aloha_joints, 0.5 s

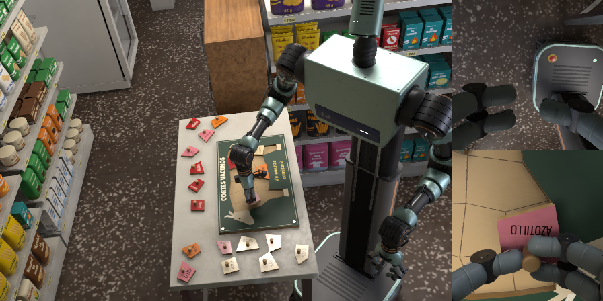R joints -29 27 110 28 -78 -43, 259 -334 871, 0 6 -100, 63 78 5, 3, tips 0 -11 129, 12 8 130, -12 9 131. L joints -31 6 120 5 -89 93, 248 258 900, 0 0 -100, 0 -100 0, 18, tips 0 18 129, 12 -17 131, -12 -17 131. Torso joints 908. Base. Camera 1115 555 2375, -47 -54 -70, -67 74 -12
[-0.536, 0.103, 2.095, 0.085, -1.556, 1.621, 0.14, 0.000, 0.018, 0.129, 0.012, -0.017, 0.131, -0.012, -0.017, 0.131, -0.513, 0.479, 1.914, 0.487, -1.354, -0.747, 0.02, 0.000, -0.011, 0.129, 0.012, 0.008, 0.130, -0.012, 0.009, 0.131, 0.908, 0.000, 0.000, 0.000]

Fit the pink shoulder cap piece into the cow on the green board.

[-0.535, 0.104, 2.095, 0.086, -1.556, 1.621, 0.14, 0.000, 0.018, 0.129, 0.012, -0.017, 0.131, -0.012, -0.017, 0.131, -0.499, 0.450, 1.871, 0.467, -1.335, -0.778, 0.01, 0.000, -0.010, 0.129, 0.012, 0.007, 0.130, -0.012, 0.007, 0.129, 0.908, 0.000, 0.000, 0.000]
